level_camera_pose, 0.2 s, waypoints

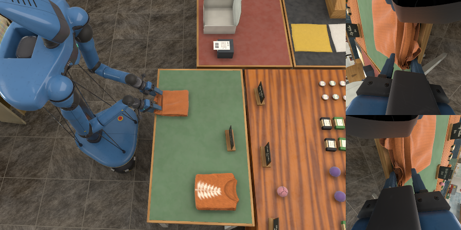R -182 1666 837, 73 68 5, 68 -73 5, 43. L -177 1666 957, 73 68 -10, -67 73 10, 45. Base. Camera 1699, -4 90 43, 100 5 0
R455917459573568505568427505043 L456916489573568490433573510045 B500500500

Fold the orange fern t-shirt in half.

R455917459568573505573432505043 L457917489568573491428568511043
